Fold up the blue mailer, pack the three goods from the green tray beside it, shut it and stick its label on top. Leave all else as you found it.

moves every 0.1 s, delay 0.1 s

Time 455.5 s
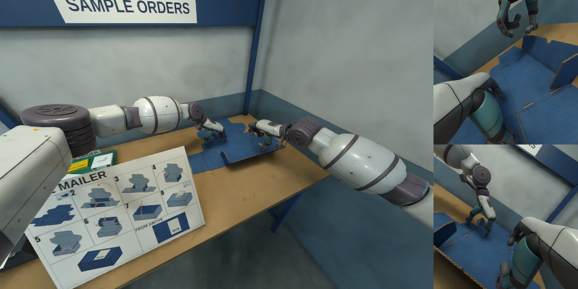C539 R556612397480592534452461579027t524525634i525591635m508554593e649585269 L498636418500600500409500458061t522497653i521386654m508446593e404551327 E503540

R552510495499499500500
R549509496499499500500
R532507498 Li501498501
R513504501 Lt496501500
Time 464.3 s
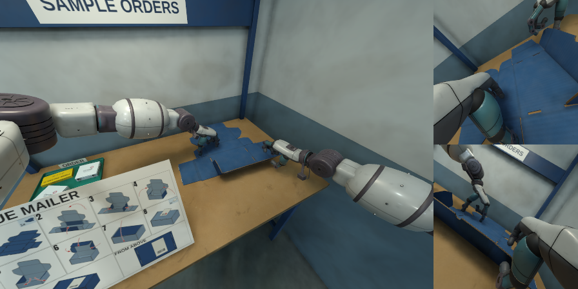C539 R566630385471586542452449571027t524525634i525591635m508554593e658584251 L488636406500600500422500438064t521500653i521386655m508446593e388542320 E503540

R499500508 Lt504494501i500502500
R498494515
R496490521 Lt504493501
R492489522500499500500
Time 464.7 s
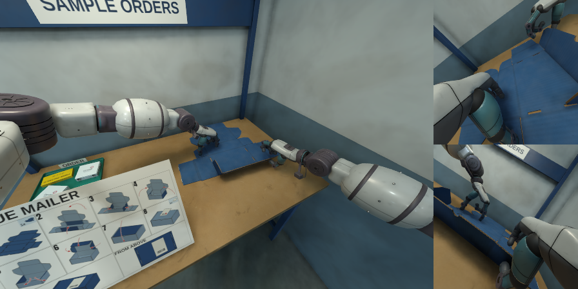C539 R566629389471586543452448571027t524525634i525591635m508554593e656585255 L488636406500600500422500438064t521500653i521385654m508446593e388542321 E503540

R489490521
R486491520
R482494517t501501499 Lt504492500
R480497515
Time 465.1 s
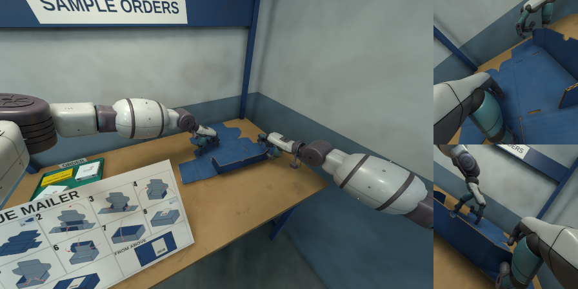C539 R561624396471586542452448571028t523525634i525591635m508554593e652586262 L488636406500600500422500437064t521500653i521385654m508446593e388542320 E503540

R478499511 Li500503501
R476501507 L498517500
R475505502
R474508497 Lt504491501
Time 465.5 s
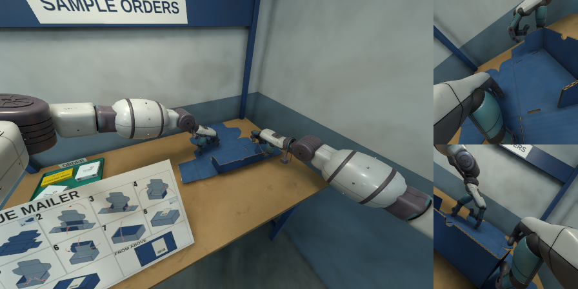C539 R552624399471586542452448571027t524525633i525591635m508554593e647592267 L488636406500600500422500438064t521499652i521385655m508446593e388542320 E503540

R475510493 Li500504500
R474510491 Lt504491502
R474511490500501500500
R474511490t502499500 Lt504490502
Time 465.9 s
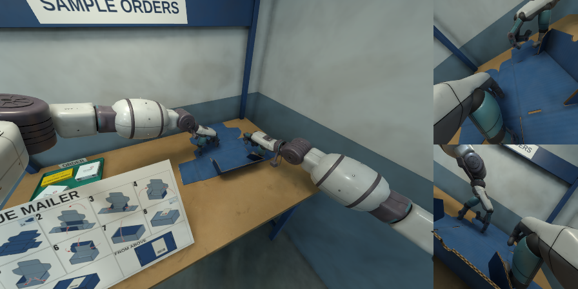C539 R541626395471586542452448571026t523526633i525591635m508554593e641600267 L488636406500600500422500438064t521500653i521385654m508446593e388542320 E503540

R480509493
R490506498t501499501
R498499511e498496508 Lt504490501i500505501
R501492528
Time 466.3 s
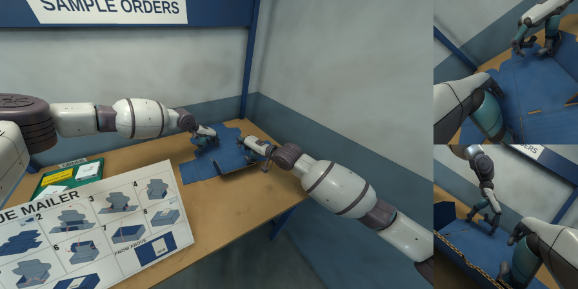C539 R535629393471586543452448571027t525525633i525591635m508554593e638604267 L488636406500600500422500438064t521499653i521385654m508446593e388542320 E503540

R504487543499498498500e490483533
R506490549496494496500e487478540 Lt504490501
R509494549494490494500t499500500e487468544 Lt504489501e499504499
R511498544492488492500e485465544
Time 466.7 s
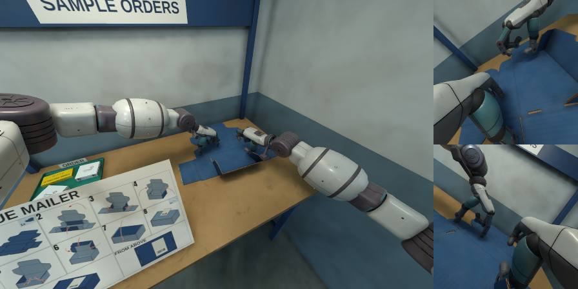C539 R537624409472588539446452570027t525525634i525591635m508554593e634595282 L488636406500600500422500438063t521499653i521385655m508446593e388542320 E503540

R513500540492486490500
R512504536491485490500 Li499505500
R511504536491485490500
R510504536491485489500
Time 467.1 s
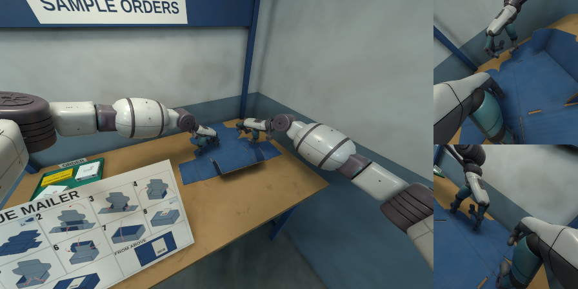C539 R542624423478595523428468562027t524525634i525591635m508554593e622585299 L488636406500600500422500438063t521499653i521385655m508446593e388541321 E503540

R510505535491486489500 Lt504488501i500506501
R510507533492487490500
R509511530493488491500
R507520524494491492500
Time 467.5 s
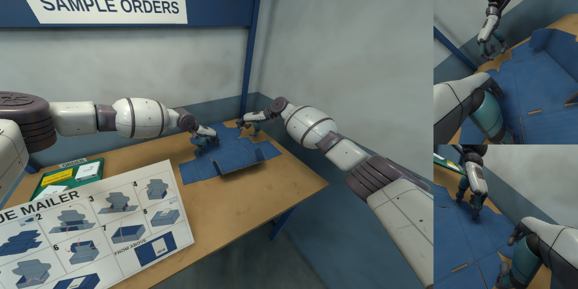C539 R547626436487599508414485548027t524525634i525591635m508554593e601576316 L488636406500600500422500438063t521499653i521385655m508446593e388541321 E503540

R504527517496494494500
R503522509
Lt504487500
hold
